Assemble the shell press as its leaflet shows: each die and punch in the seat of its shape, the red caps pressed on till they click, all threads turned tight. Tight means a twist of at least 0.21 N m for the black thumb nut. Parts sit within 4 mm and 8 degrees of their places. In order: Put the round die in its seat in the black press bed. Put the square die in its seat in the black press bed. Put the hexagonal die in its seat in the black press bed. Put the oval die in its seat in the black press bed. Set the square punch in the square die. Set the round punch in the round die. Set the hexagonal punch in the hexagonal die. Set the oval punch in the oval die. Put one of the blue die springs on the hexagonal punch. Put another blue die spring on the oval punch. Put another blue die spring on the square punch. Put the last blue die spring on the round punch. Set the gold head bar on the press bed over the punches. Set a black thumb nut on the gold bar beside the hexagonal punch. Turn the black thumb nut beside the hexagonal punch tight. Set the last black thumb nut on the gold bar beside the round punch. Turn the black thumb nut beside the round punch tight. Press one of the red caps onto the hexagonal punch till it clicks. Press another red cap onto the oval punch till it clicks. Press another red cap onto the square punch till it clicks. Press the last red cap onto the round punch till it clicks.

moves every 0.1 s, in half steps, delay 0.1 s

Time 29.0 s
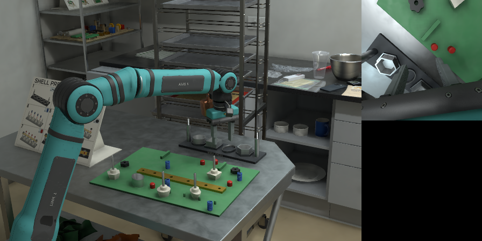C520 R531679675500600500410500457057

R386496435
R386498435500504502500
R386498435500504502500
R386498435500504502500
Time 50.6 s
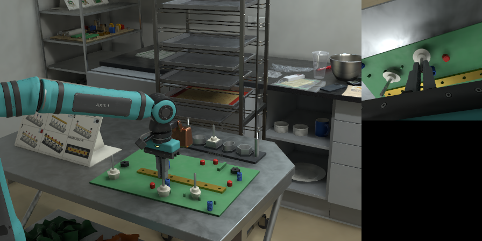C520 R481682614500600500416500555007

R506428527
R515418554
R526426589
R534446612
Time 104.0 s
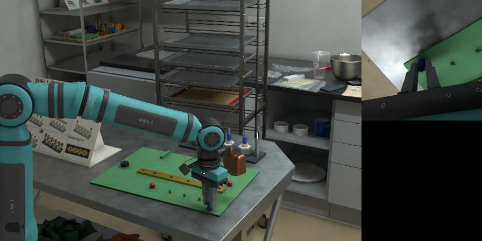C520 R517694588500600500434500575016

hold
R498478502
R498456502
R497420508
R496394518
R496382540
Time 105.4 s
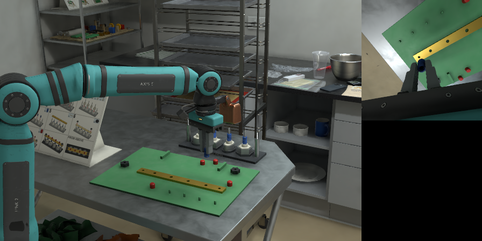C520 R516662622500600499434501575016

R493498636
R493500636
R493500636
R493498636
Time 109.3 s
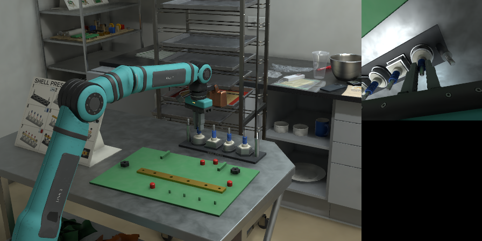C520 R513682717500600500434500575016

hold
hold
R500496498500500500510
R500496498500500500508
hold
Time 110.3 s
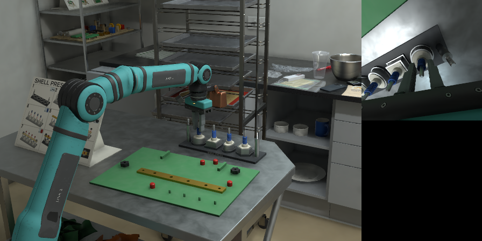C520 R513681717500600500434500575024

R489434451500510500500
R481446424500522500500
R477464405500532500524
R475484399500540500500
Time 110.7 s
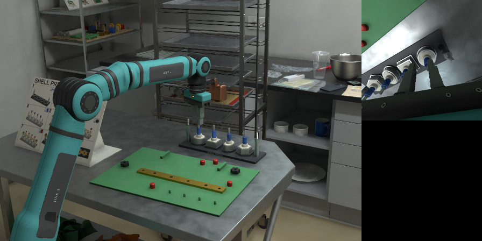C520 R511672708500600500440500580024

R475492399500544500500
R475494399500546500500
R475496399500546498500
R475496399500546500500
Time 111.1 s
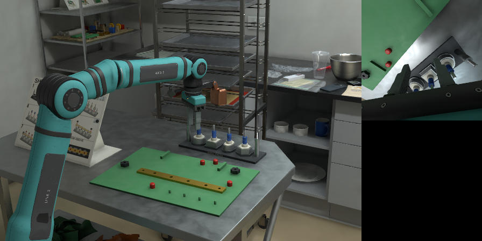C520 R507671691500600500463500593048

R475496399500544500500
R475496401500544500500
R475498399498544500500
R473500401498546500500
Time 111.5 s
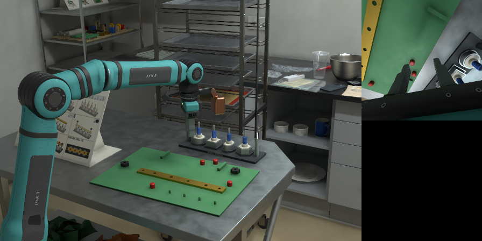C520 R503670676500600501486499599048

R475502401498546500500
R475506401500544500500
R475510401500544500500
R475520403500544500500
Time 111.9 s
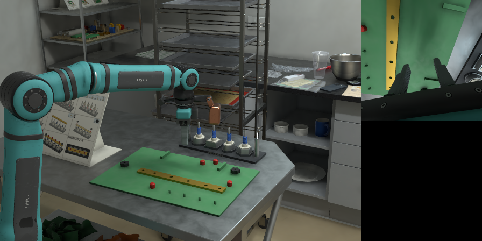C520 R499671657500600501517499599048

R477532407498544500500
R480550418498542500500
R483564430498538500500
R486566453500528500500
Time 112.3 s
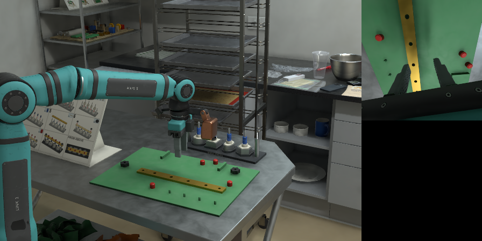C520 R495677643500600500539500592048

R491558473500516500500
R495536489
R498516496
hold
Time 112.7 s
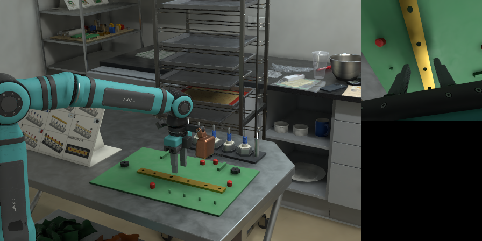C520 R494687637500600501551500586048

hold
hold
hold
R498498500
R498498502
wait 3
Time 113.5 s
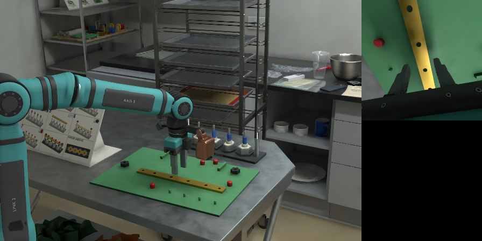C520 R494688637500600500550500586048

R498510500
R498522500498500500500
R498534502
R498540500
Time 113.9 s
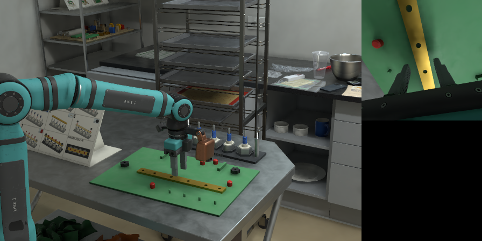C520 R494690637500600500550500586048

R498538500
R498530500
R498516500
hold
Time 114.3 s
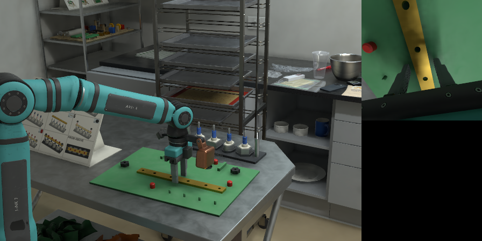C520 R493697637500600499550501586048

hold
R498498498500500500460
R500498498500500500460
R500498500500500500460
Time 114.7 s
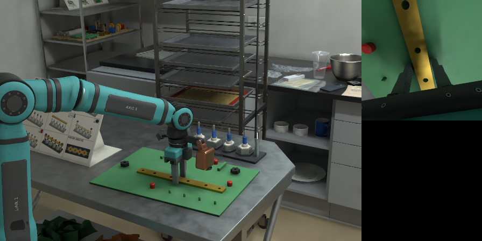C520 R493697637500600499550501586032

hold
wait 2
R498480498
R500458500
R502424504
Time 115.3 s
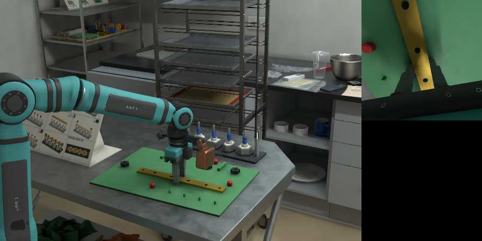C520 R494696637500600499550501586032

R507398513
R515386528500502500500
R528386545
R540402566502502500500
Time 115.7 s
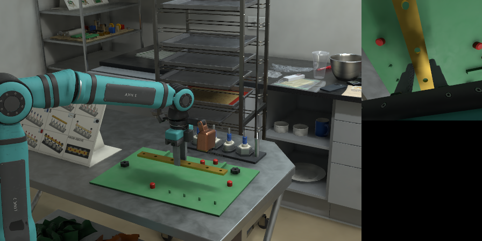C520 R495679640500600499551501586032

R550420583502502500500
R559444596
R562462604500502500500
R566478609
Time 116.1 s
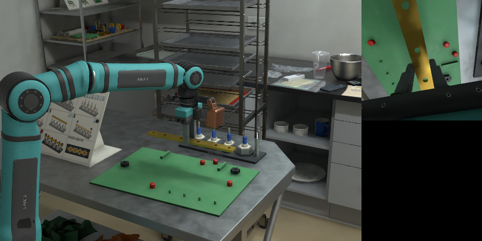C520 R506666657500600500552501585032

R566488609500504498500
R566494609
R568498609
R568500609502502500500
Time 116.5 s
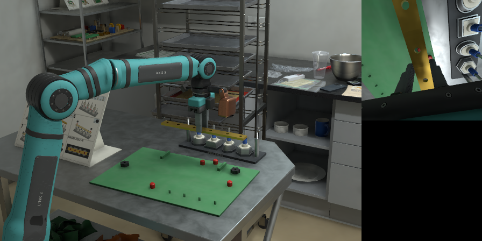C520 R516665674500600499554501584032

R568502609
R566502607502502500500
R561506600
R549510581
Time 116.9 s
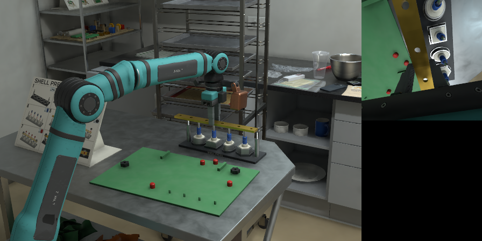C520 R530666695500600500554500584032

R533514555
R517508528
R507502511
R502498502
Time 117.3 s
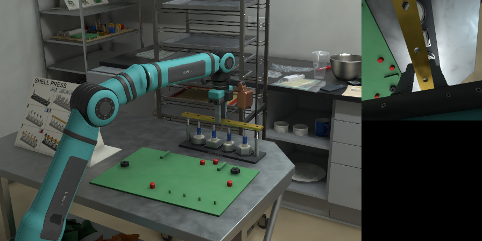C520 R534668703500600500554500584032

R500496500500502500500
hold
hold
R500506496
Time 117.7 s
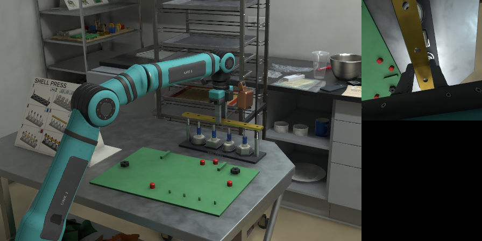C520 R534668703500600500555500583032

R500516496502500500500
R500522496
R498522498
R498526498
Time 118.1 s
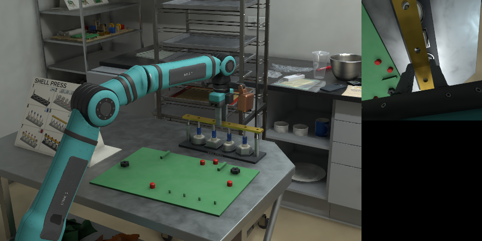C520 R535672703500600501555500583032

R498530498
R500530498
R500524498
R500512498
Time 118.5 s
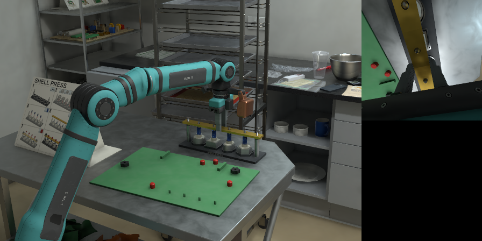C520 R535677703500600501555500583032

hold
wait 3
R498498498
R498498498500500500510
R498498498500500500508
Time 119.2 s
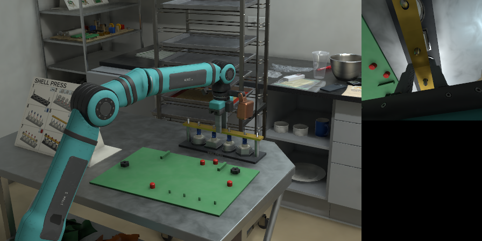C520 R535678703500600500555500583032

hold
hold
R498488498
R498472498
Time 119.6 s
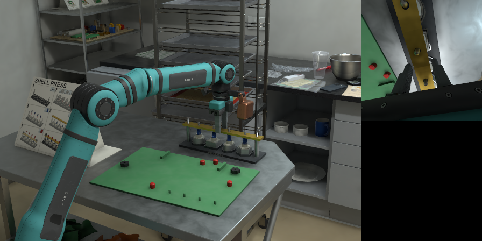C520 R535678703500600500555500583040

R502454484500494500500
R506446458500484500500
R510450433500474500507
R510464417500464500500
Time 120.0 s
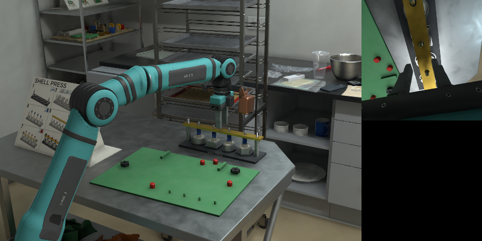C520 R535672699500600500550500586040

R510478415500458500500
R512488413500456500500
R512494415500456500500
R512494413500456500500
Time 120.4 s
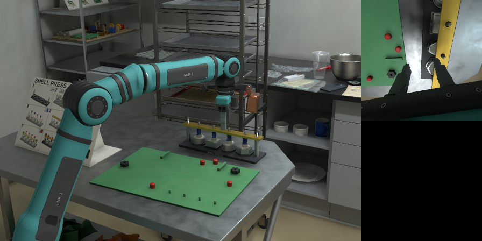C520 R537668685499600500528500596047

R510498415500456500500
R510500413500456498500
R510506415500456498500
R512512415500456498500
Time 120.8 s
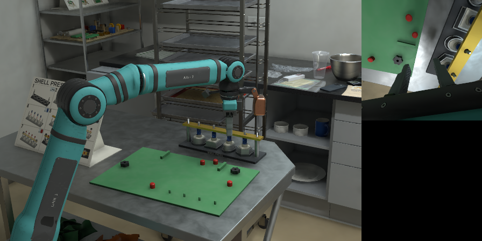C520 R540669668500600500498500600047

R512520419500456500500
R511532423498456500500
R508544432498456500500
R505558442500458498500
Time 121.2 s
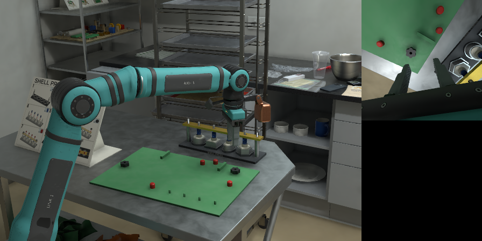C520 R542674655500600500472500596047

R504564460500464500500
R500560474500476500500
R499544488
R498524496
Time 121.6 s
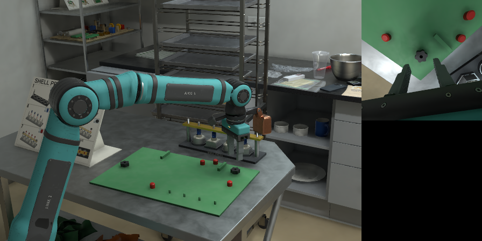C520 R543684649500600500456500590047

hold
hold
hold
R498510502500498500500
R500524502
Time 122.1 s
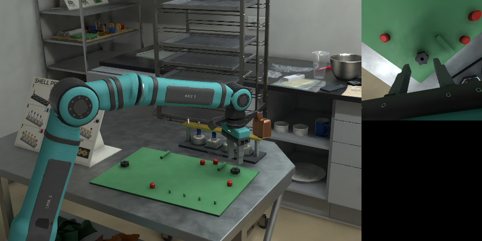C520 R543686649500600500456500590047

R500540502
R500548500
R498544500
R498532500500500498500
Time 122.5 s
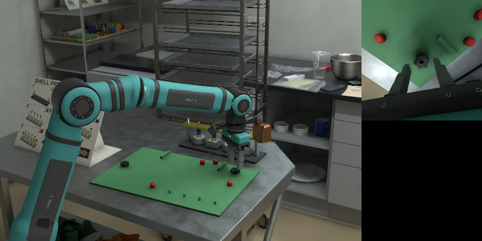C520 R543692649499600500455500589047

R496518500
hold
hold
R500496500500500500460
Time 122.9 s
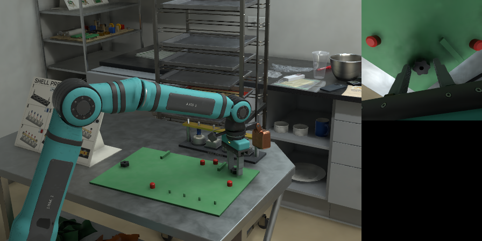C520 R543697649500600500455500589047

R500496500500500500460
R498498500500500500464
hold
hold
hold
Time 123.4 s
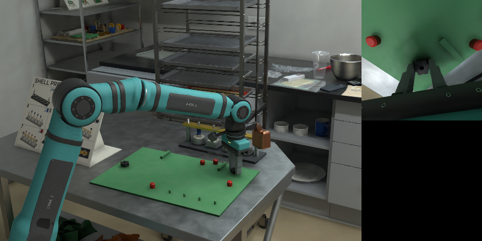C520 R543696649500600500455500589029

R498480500
R500460500
R502426502500496500500
R503402506500492500500
R512386519500486500500
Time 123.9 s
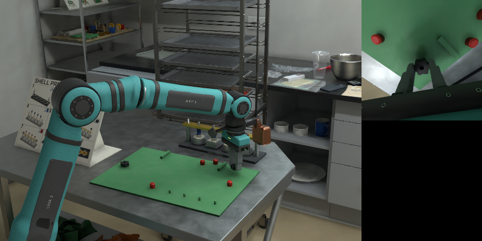C520 R543689650500600500454500589029

R521384532500484500500
R537400554500482500500
R550418571500482500500
R562448586500482500500
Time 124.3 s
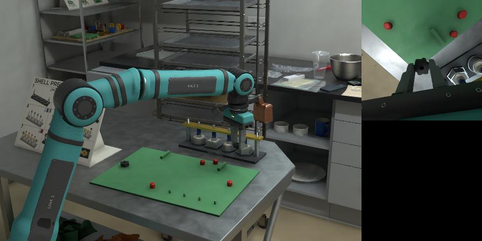C520 R547670656500600500445500584029

R569472597500482500500
R571492599500482500500
R567500595500484500500
R555506578500488500500
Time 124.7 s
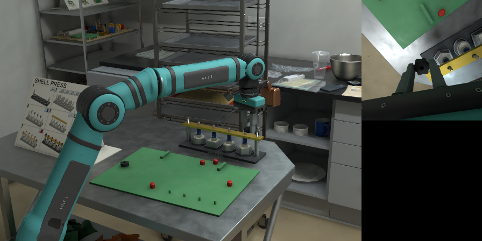C520 R559665672500600500437500577029

R539508558
R521506532
hold
hold
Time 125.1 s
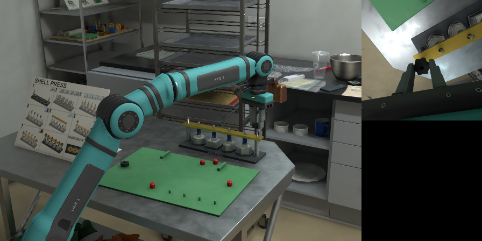C520 R566667682500600499434500575029

hold
hold
hold
R500512500
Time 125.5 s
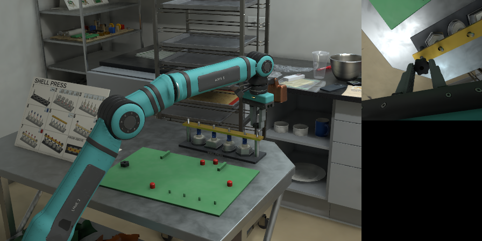C520 R566667682500600500434500575029

R500524500
R498532500
R498530500
R498526500
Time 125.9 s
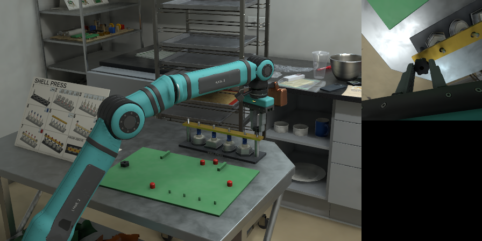C520 R566672682500600500434500575029

R498522498
R498514498
R498506498
hold
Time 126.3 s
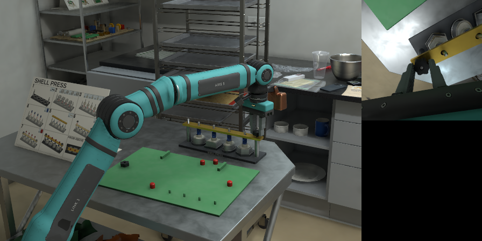C520 R566675682500600500434500575029

hold
R498502498500542500500
R498502498500586500500
R498502498500618500500
R498502500500628500500
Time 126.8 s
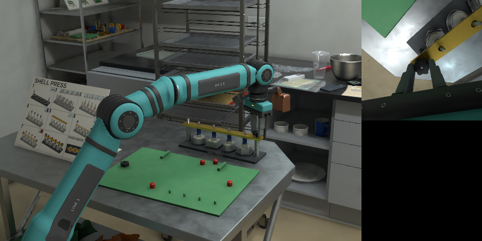C520 R566675682500600500467500594029

R498502500500630500500
R500502500500630500500
R500502498500630500500
R500502498500630500500
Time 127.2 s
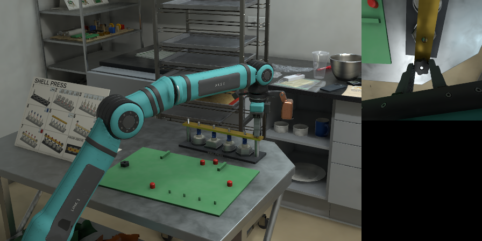C520 R566675682500600500533500594029

R500502498500630500500
R500502498500630500500
R500502498500630500500
R500502498500630500500
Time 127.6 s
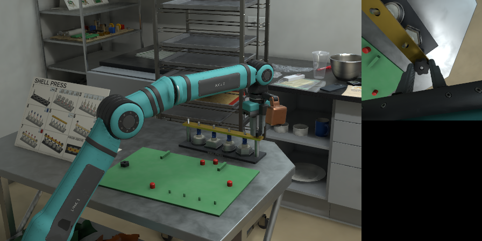C520 R566675682500600500590500544029

R500502500500630500500
R500502500500630500500
R500500498500630500500
R500500498500622500512
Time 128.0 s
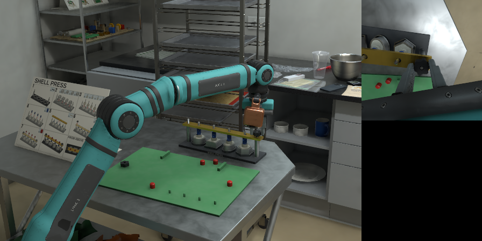C520 R566675682500600500591500459029

R500500498500586500500
R498500498500546500500
hold
R496496500500496500500
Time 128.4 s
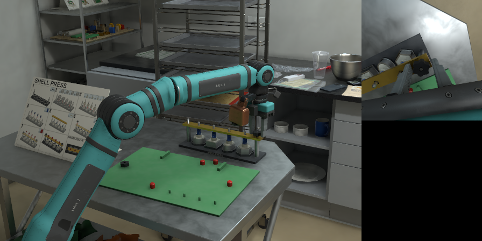C520 R567675682500600500569500428041

R498496500500456500500
R500498500500414500500
R498496500500384498500
R498496498500374498500
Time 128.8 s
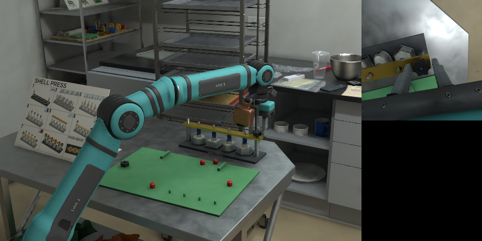C520 R567675682500600500592500461041

R498496500500372500500
R498498498500370500500
R498498500500370500500
R498498498500370500500
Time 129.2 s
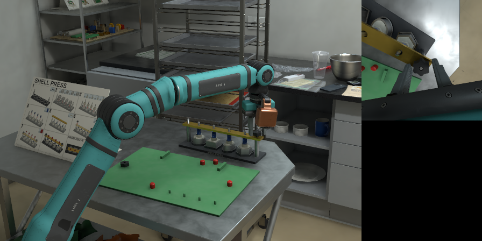C520 R567675682500600500596500528041

R498496500500370500500
R498498500500370500500
R498496500502370498500
R498496498502370498500
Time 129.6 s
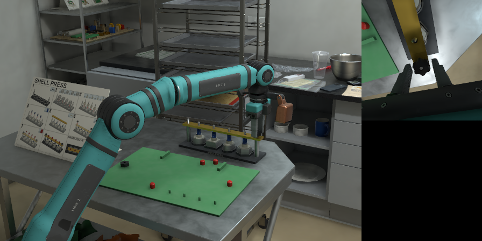C520 R567675682500600500540501592041

R498496498502372498500
R498498498500372500500
R498498500500370500500
R498498500500370500500
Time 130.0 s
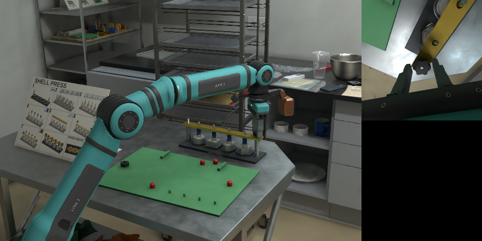C520 R567675682500600500473500596041

R498496498500370500500
R498496498500370500500
R498496498500370500500
R498498500500370500500
